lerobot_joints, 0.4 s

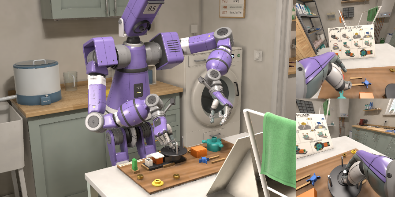R joints 25 18 -46 118 -16 -93 104, 435 -52 81, 39 35 -85, 66 -75 -1, 3, tips 15 34 124, 16 59 125, 6 44 63, -10 43 56. L joints -58 130 40 118 30 -35 130, 481 149 167, 12 -46 -88, -97 -25 0, 19, tips 15 -23 124, 15 -70 125, 6 -44 74, -10 -40 66. Torso joints 535. Base. Camera 1665 -889 665, -84 49 -24, 51 86 -3
{"right_j1.pos": 25.1, "right_j2.pos": 17.7, "right_j3.pos": -46.2, "right_j4.pos": 117.9, "right_j5.pos": -16.4, "right_j6.pos": -93.0, "right_j7.pos": 104.4, "right_grip.pos": 3, "right_thumb_x.pos": 14.7, "right_thumb_y.pos": 34.1, "right_thumb_z.pos": 124.2, "right_index_x.pos": 15.9, "right_index_y.pos": 59.5, "right_index_z.pos": 125.1, "right_middle_x.pos": 6.4, "right_middle_y.pos": 44.0, "right_middle_z.pos": 63.1, "right_ring_x.pos": -10.2, "right_ring_y.pos": 42.6, "right_ring_z.pos": 56.0, "left_j1.pos": -57.6, "left_j2.pos": 130.3, "left_j3.pos": 39.7, "left_j4.pos": 117.9, "left_j5.pos": 30.0, "left_j6.pos": -34.9, "left_j7.pos": 130.3, "left_grip.pos": 20, "left_thumb_x.pos": 14.6, "left_thumb_y.pos": -22.7, "left_thumb_z.pos": 124.3, "left_index_x.pos": 15.0, "left_index_y.pos": -70.4, "left_index_z.pos": 125.3, "left_middle_x.pos": 6.1, "left_middle_y.pos": -43.7, "left_middle_z.pos": 74.0, "left_ring_x.pos": -9.8, "left_ring_y.pos": -40.3, "left_ring_z.pos": 65.7, "t1.pos": 535.1, "forward.pos": 0.0, "left.pos": 0.0, "turn_left.pos": 0.0}

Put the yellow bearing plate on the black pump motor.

{"right_j1.pos": 30.0, "right_j2.pos": 18.3, "right_j3.pos": -43.1, "right_j4.pos": 122.1, "right_j5.pos": -9.4, "right_j6.pos": -99.0, "right_j7.pos": 96.2, "right_grip.pos": 21, "right_thumb_x.pos": 15.1, "right_thumb_y.pos": 22.0, "right_thumb_z.pos": 124.2, "right_index_x.pos": 14.7, "right_index_y.pos": 71.6, "right_index_z.pos": 125.1, "right_middle_x.pos": 6.4, "right_middle_y.pos": 42.5, "right_middle_z.pos": 68.4, "right_ring_x.pos": -10.2, "right_ring_y.pos": 41.6, "right_ring_z.pos": 60.5, "left_j1.pos": -57.5, "left_j2.pos": 130.3, "left_j3.pos": 39.7, "left_j4.pos": 117.9, "left_j5.pos": 30.1, "left_j6.pos": -34.9, "left_j7.pos": 130.3, "left_grip.pos": 20, "left_thumb_x.pos": 14.9, "left_thumb_y.pos": -22.7, "left_thumb_z.pos": 124.9, "left_index_x.pos": 15.2, "left_index_y.pos": -70.5, "left_index_z.pos": 125.8, "left_middle_x.pos": 6.0, "left_middle_y.pos": -43.7, "left_middle_z.pos": 74.1, "left_ring_x.pos": -9.8, "left_ring_y.pos": -40.3, "left_ring_z.pos": 65.8, "t1.pos": 534.9, "forward.pos": 0.0, "left.pos": 0.0, "turn_left.pos": 0.0}
